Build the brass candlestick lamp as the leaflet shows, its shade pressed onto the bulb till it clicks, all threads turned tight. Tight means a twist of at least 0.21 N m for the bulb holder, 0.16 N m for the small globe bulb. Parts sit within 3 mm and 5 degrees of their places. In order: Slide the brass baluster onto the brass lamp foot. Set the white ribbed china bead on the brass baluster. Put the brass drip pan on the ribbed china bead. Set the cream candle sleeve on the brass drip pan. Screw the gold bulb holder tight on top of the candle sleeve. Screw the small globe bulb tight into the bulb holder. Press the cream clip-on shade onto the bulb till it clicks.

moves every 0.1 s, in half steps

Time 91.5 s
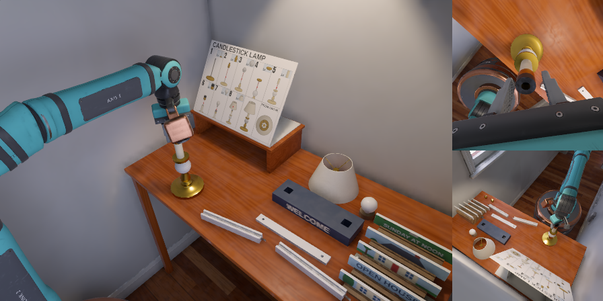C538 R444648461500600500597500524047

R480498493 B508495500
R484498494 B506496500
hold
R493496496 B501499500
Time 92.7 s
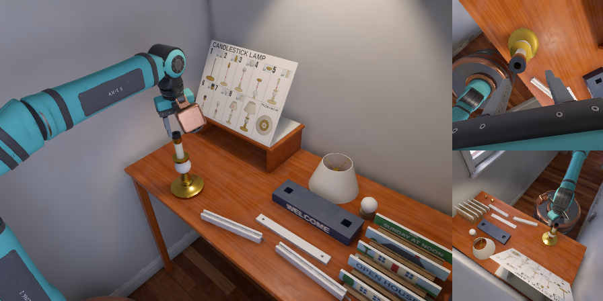C538 R450638456500600500588500547059

R600496430500402500503
R603514427500398498500
R605522426500398498500
R605526426500398498500
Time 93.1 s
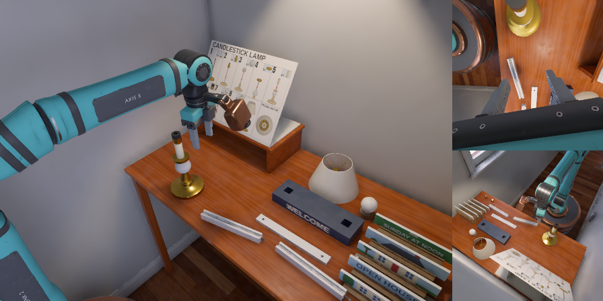C538 R469640443499600500543500590062

R606528428500398498505
R606530430501398498500
R609530431501396498500
R612532437500394498500
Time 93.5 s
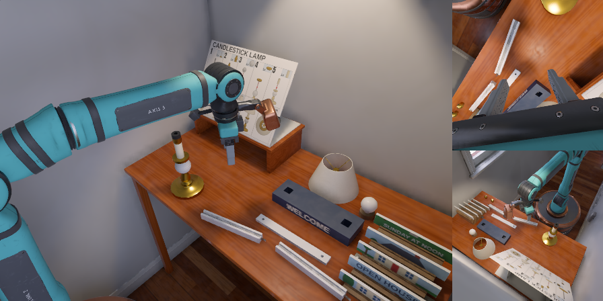C538 R488646431499600501478499598067

R615532442500392498503
R617534450500392498500
R616532454500394498500
R618532462500394498500
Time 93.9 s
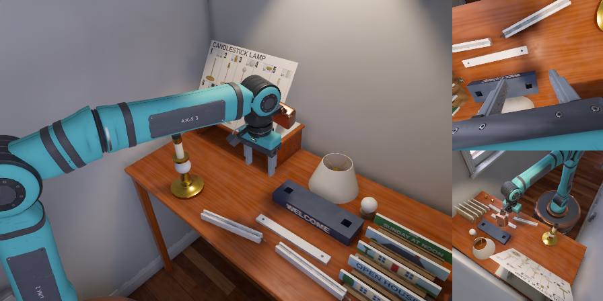C538 R510652421500600500422500562070

R619532466500394498500
R621532474500392500500
R623530480500392500500
R624530485500394500500
